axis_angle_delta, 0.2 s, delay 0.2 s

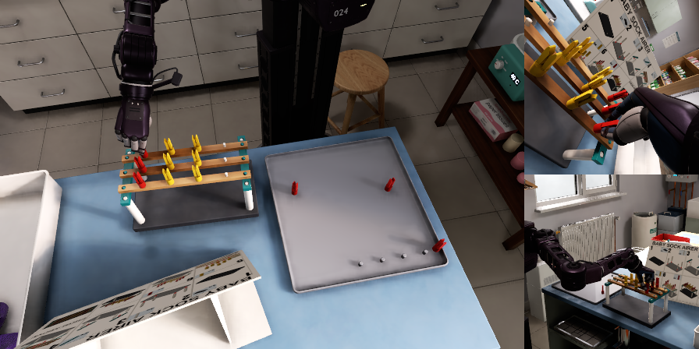R 218 -576 172, -4 -26 -96, 93 -35 6, 0, tips 12 30 105, 13 46 106, 6 38 54, -9 35 48, -18 35 44. Base. Camera 768 -520 809, -50 20 -84, 42 91 -3

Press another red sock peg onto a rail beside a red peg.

position: 0.0 -0.1 0.4; rotation: 0.70 0.72 -0.05 0.2; gripper: 1.4; thumb: 0.0 -1.2 0.0; index: -0.1 1.3 -0.1; middle: 0.0 -0.1 0.2; ring: 0.0 0.0 0.2; little: 0.1 -0.1 0.1
base: 0.0 0.0 0.0
